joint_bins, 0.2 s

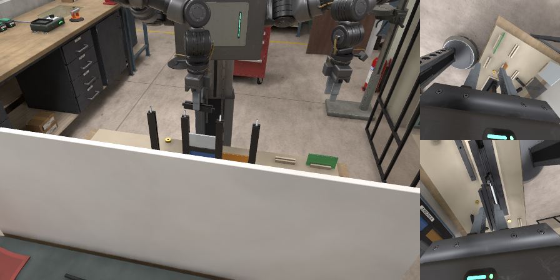R joints 118 12 -111 111 -67 20 116, 467 -88 1181, 1 -1 -100, -95 31 -1, 19. L joints 131 56 -126 127 -77 17 67, 410 381 1184, 0 0 -100, 100 0 0, 40. Torso joints 886. Base. Camera 1350 -84 1722, -79 3 -62, 3 100 1

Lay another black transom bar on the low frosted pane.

129 125 129 130 130 129 124 1 129 128 128 129 128 128 129 93 127 128 128 128
